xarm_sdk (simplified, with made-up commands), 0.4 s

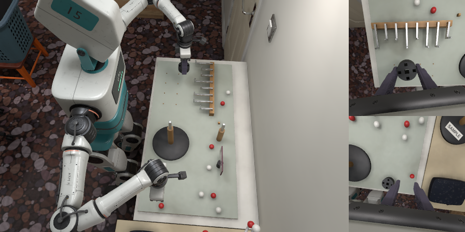R 336 -385 158, 0 0 -100, -1 -100 0, 45. L 401 265 157, 0 0 -100, 11 -99 0, 58. Base. Camera 414 -648 1235, -4 50 -87, 100 6 0
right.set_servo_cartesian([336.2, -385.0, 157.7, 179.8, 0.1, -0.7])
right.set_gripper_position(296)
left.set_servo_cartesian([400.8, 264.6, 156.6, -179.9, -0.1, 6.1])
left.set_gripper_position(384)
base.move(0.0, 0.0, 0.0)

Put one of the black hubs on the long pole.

right.set_servo_cartesian([335.8, -385.0, 158.0, 179.9, 0.1, -0.7])
left.set_servo_cartesian([373.4, 166.7, 216.4, -179.9, 0.2, 4.3])
left.set_gripper_position(318)
